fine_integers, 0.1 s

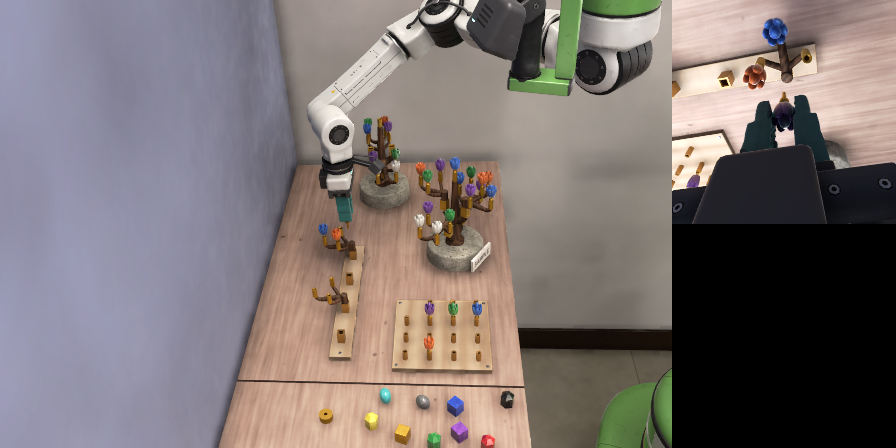R 850 73 154, -3 -1 -100, 29 -96 0, 20. Base. Camera 246 1300 1149, 37 -71 -60, -92 -39 -10
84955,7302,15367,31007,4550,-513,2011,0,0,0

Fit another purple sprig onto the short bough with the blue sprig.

87569,5448,15202,30985,4553,-431,0,8,-10,3
